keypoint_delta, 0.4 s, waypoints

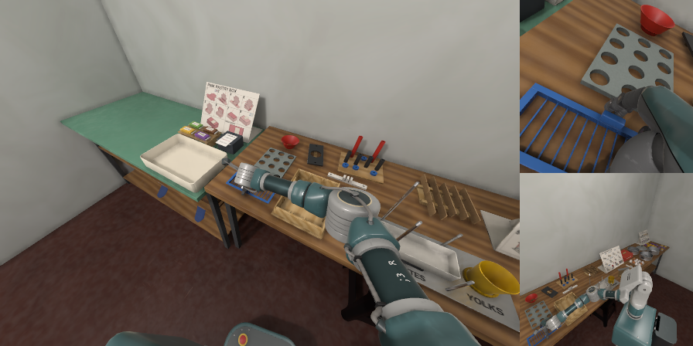R -43 599 522, -21 97 13, 51 -1 86, 96, tips 15 -11 123, 24 104 125, 6 104 125, -10 40 66, -22 39 60. Base. Head 16 45. Camera 625, 0 71 70, 100 0 0

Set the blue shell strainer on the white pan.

R501499500508500518490500483t501520504i499489502m500487501r500500499l501500499 B500500500 E500500
